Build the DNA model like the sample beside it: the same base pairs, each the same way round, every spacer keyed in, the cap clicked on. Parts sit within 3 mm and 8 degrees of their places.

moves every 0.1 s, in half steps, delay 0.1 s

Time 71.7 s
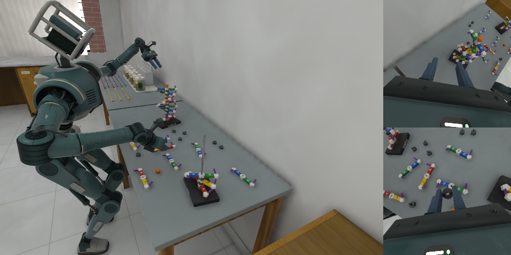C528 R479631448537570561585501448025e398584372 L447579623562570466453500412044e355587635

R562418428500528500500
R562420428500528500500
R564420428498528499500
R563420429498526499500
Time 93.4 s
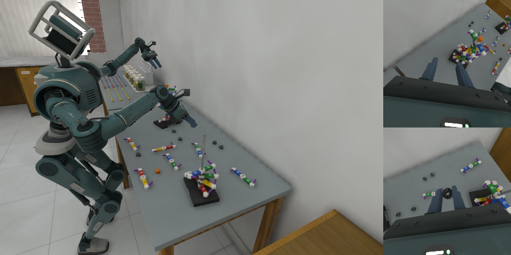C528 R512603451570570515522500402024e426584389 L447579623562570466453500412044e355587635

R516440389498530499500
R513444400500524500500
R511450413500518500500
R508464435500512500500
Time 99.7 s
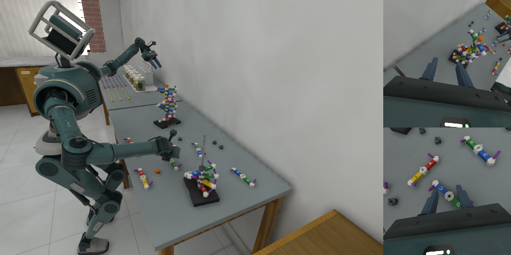C528 R484655463511570570599501483044e417598385 L447579623562570466453500412044e355587635

R500530500
R500534500
R501528498501500498471
R500516500
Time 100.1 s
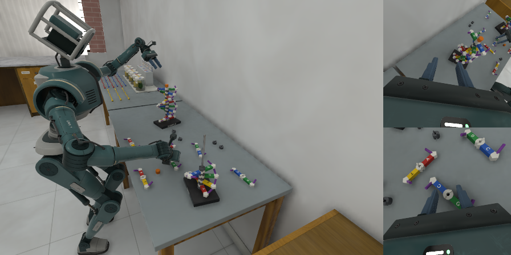C528 R484661463512570570599501483043e418601386 L447579623562570466453500412044e355587635

hold
hold
hold
hold
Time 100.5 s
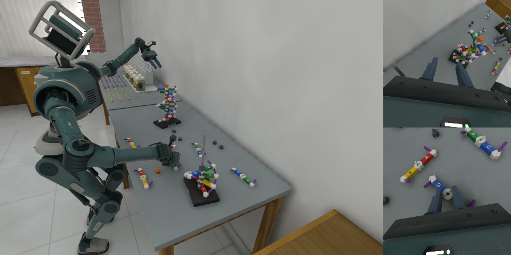C528 R484661463512570571599500483024e418601386 L447579623562570466453500412044e355587635

R500498500
R502480497
R506454492
R516424480500506500500
R527404465500514500500
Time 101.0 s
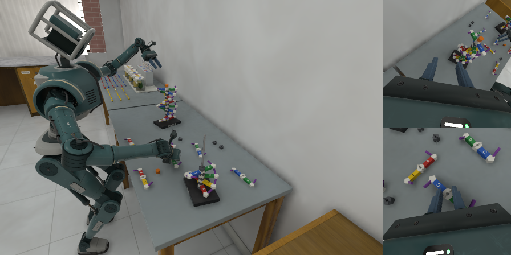C528 R485652461513570570598500481024e417597384 L447579623562570466453500412044e355587635

R536392452500524500500
R543388445500532500500
R546388440500540500500
R548392438500546500500
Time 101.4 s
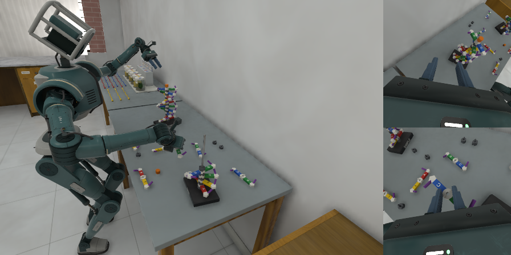C528 R495629449529570565591500459024e413589380 L447579623562570466453500412044e355587635

R549394436500550500500
R549394436500550500500
R549394436500546500500
R548398438500540500500
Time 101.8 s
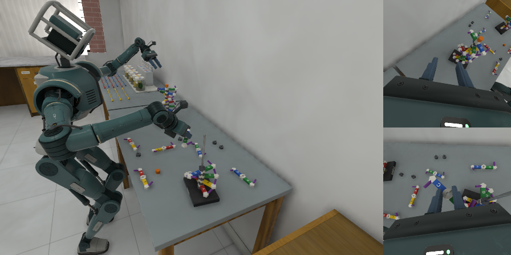C528 R505606436550570550571500430024e412583378 L447579623562570466453500412044e355587635

R541408443500530500500e524474511
R533424455500518500500e521476515
R524446468500510500500
R515468481500506500500
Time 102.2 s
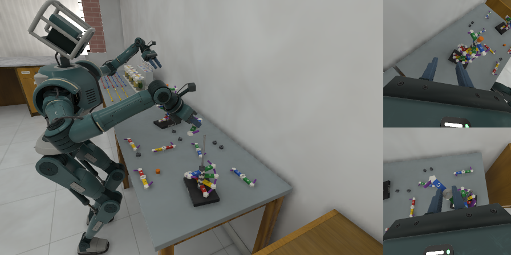C528 R513589426557571542559500419024e416579381 L447579623562570466453500412044e355587635

R508484491
hold
hold
hold
R511502481
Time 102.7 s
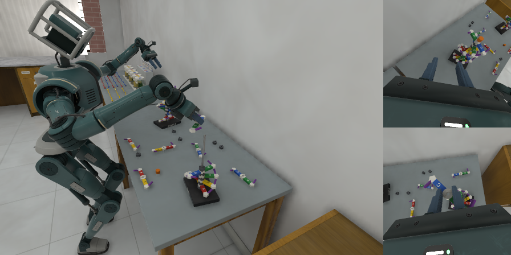C528 R514587425558571541558500418024e417578382 L447579623562570466453500412044e355587635

R523502463
R529510457
R529518462
R519522476498500499500
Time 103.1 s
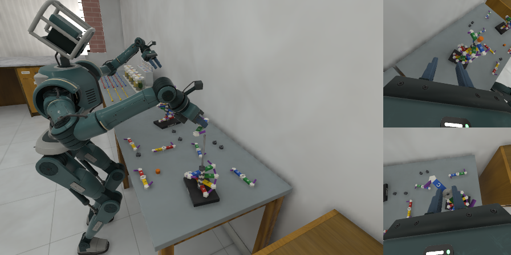C528 R519588417558571541558500419024e420579384 L447579623562570466453500412044e355587635

R507522490
R499522497
R498528499
R500546500
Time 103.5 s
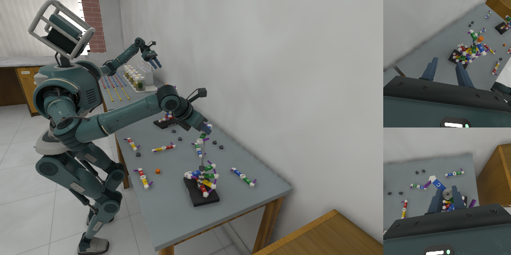C528 R521593415558571541558499419024e419580383 L447579623562570466453500412044e355587635

R500566500
R500582500
R500588500
R500590500
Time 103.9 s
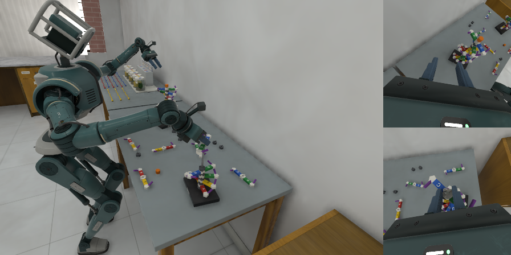C528 R521606415558571541558499419024e417584382 L447579623562570466453500412044e355587635

R500588500
R500576500
R500560500
R500540500
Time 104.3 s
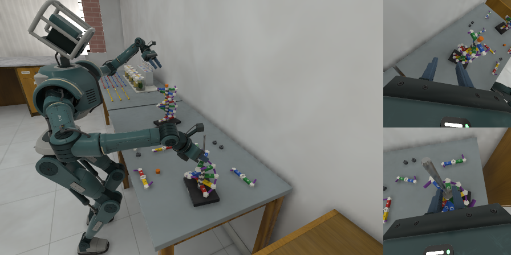C528 R520625415558571541558499419024e415588381 L447579623562570466453500412044e355587635

R500522500
R500508500
hold
hold
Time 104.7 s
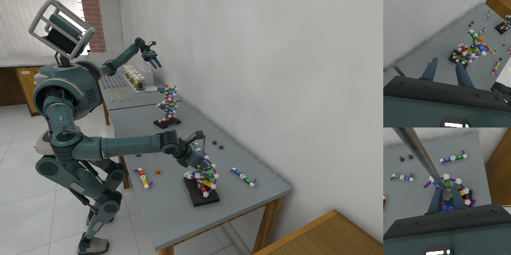C528 R520630415558570541558499419024e415590381 L447579623562570466453500412044e355587635

hold
R498502499
hold
hold
R500504500
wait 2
R500504500500498500520
hold
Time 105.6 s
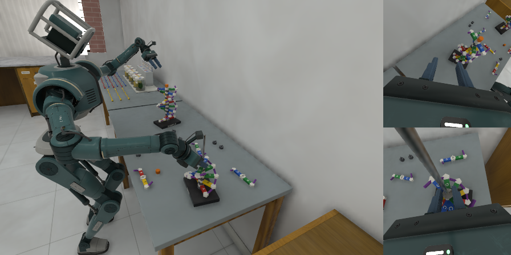C528 R520630415558570541558499419024e415590381 L447579623562570466453500412044e355587635

hold
R501500498
hold
hold
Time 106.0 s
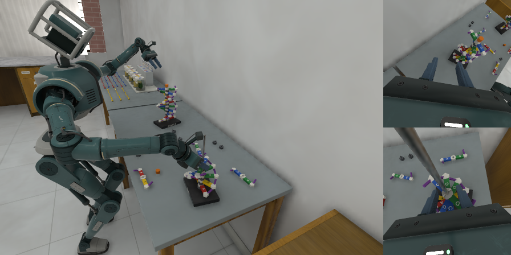C528 R520631415558570541559499419044e415590381 L447579623562570466453500412044e355587635

R492492497
R478478490
R454470493
R426474505
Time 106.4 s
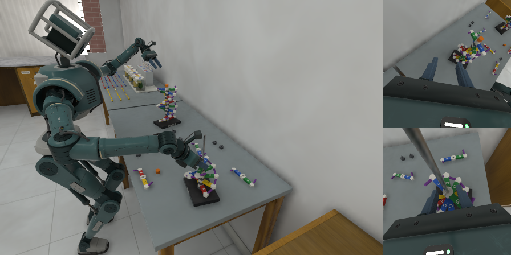C528 R517628414558570541559499419044e410588378 L447579623562570466453500412044e355587635

R410484521500496500500
R407498536
R419510551502494501500
R434518564501494503500
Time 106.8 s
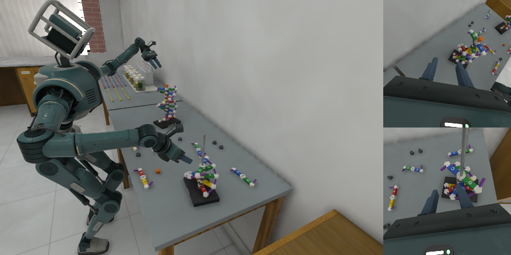C528 R498625419557570542560499420044e395581371 L447579623562570466453500412044e355587635

R449522581501492503500
R462526600500490500500
R476528617500488500500
R489530626500488500500
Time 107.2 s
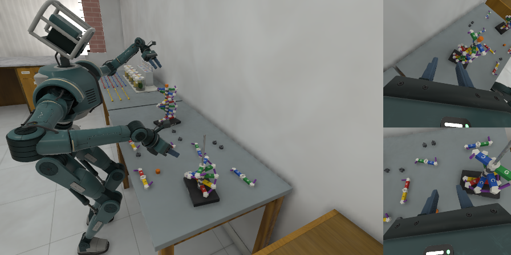C528 R488630438554570546565499424044e398584372 L447579623562570466453500412044e355587635

R498528627500486500500e577534533
R504528629500486500500
R511526629500486500500
R512530627502486501500
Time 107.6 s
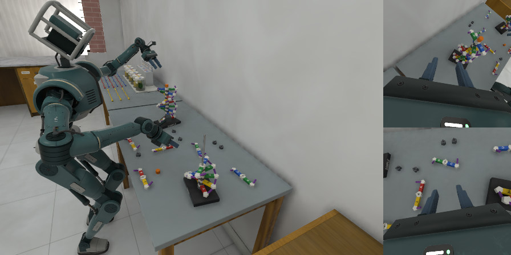C528 R487636463550570551572499430044e411590379 L447579623562571466453500412044e355588635

R513530626500488500500
R515528627500490500500
R516530625500492500500
R517534621501494498500e559534594
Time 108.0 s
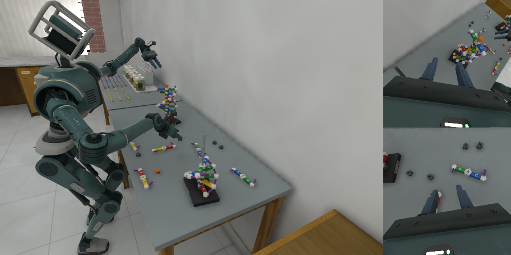C528 R490642491545571555578500437044e429600395 L447579623562571466453500412044e355587635

R513536611501494498500
R511536593
R509536564500498500500
R505532532
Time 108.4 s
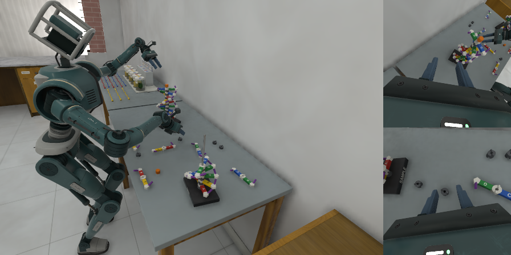C528 R492651516542570557581499441044e440608418 L447579624562571466453500412044e355587635

R502522511
R501510503
hold
hold
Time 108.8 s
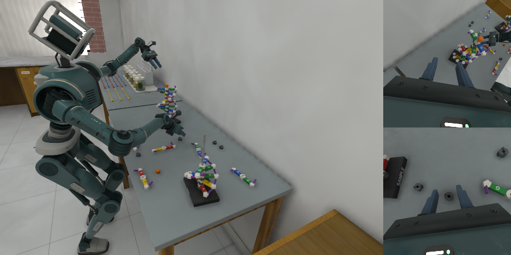C528 R493655519542570557581499441044e440610420 L447579623562570466453500412044e355587635

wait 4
R501498498
hold
hold
hold
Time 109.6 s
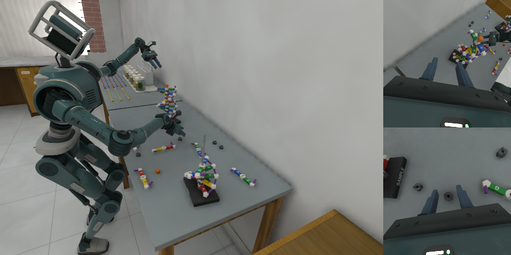C528 R493655519542570557581499441044e440610419 L447579623562570466453500412044e355587635

R499518502
R498534503
R496538502
R497530501500500500471
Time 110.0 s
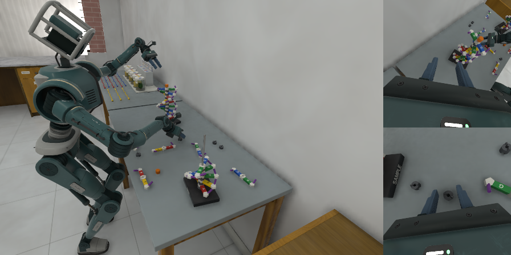C528 R493660519542570557581499441044e439612420 L447579623562571466453500412044e355587635

R500518500
R500506500
hold
hold
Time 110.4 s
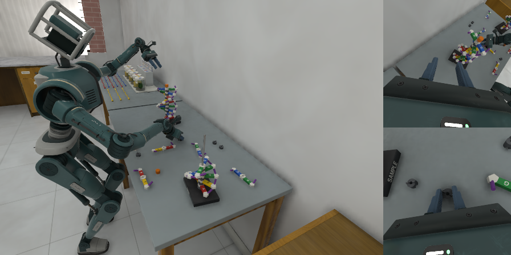C528 R493662519542570557581499441024e438613421 L447579623562570466453500412044e355587635

R500500500
R500496500
R501480496
R504458488500502500500
R512438465500508500500e503464471
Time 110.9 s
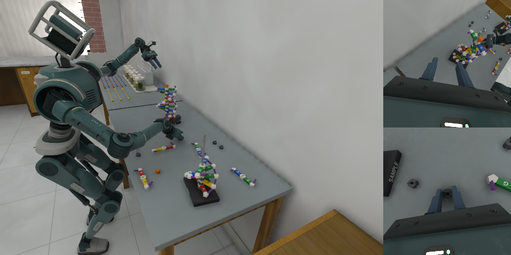C528 R493661519542570557581499441024e438613420 L447579623562570466453500412044e355587635

R519424440502516501500
R525418418502526501500
R529418406499534502500
R532424401499540502500
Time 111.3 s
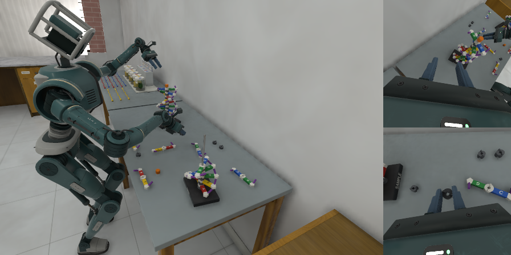C528 R497643504550570551571500429024e437603408 L447579623562570466452500412044e355587635

R531430402500546500500
R527438407498550499500e490470472
R527442414498552499500e497470483
R526448420500552500500
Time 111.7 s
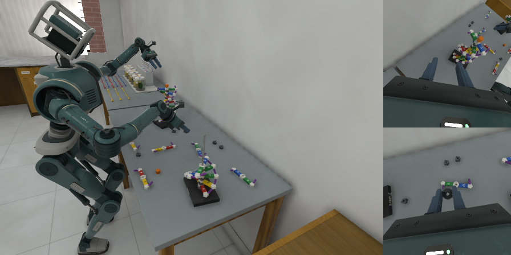C528 R504628484565570530542499409024e434597401 L447579623562570466453500412044e355587635

R521452427500550500500
R521452427500550500500
R521450427498550499500
R522450425497552501500
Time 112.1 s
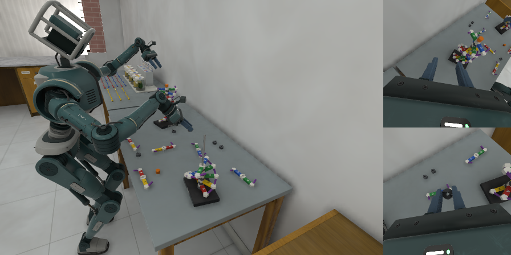C528 R508619470571570507510500401024e435594401 L447579623562570466453500412044e355587635

R524446419500552500500
R524442412500550500500
R525436403500550500500
R528432400500544500500
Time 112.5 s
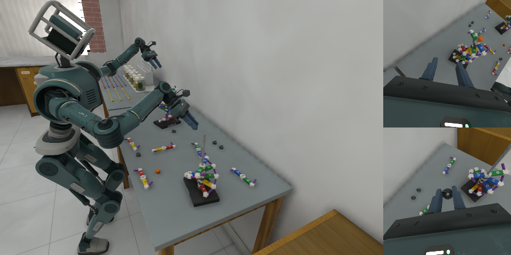C528 R515605449568570476468499405024e438587404 L447579623562570466453500412044e355587635

R528434403498538499500
R525440411498530499500
R520450429500520500500
R514464451500512500500
